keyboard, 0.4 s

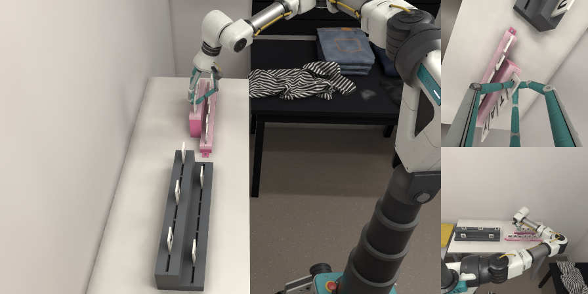R -93 892 1167, -29 96 1, -96 -29 4, 2, tips 0 -9 198, 5 5 198, -4 5 199. Base. Camera 1031, 0 69 72, 100 0 0

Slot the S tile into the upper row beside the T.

> r20 z20 thumb 0 -9 3 index 9 6 3 middle -10 6 3
